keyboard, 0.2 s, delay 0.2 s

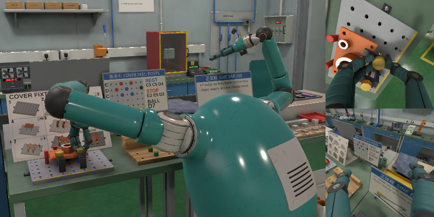R 263 144 1712, -77 42 49, 49 -11 86, 126, tips 0 -75 146, 12 74 147, -12 74 147. L -321 460 1311, -4 100 1, 75 3 -67, 24, tips 0 21 145, 12 -21 147, -12 -20 147. Base. Camera 547, 0 23 97, 100 1 0

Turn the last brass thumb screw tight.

L> z11 thumb 0 3 0 middle 0 -3 0
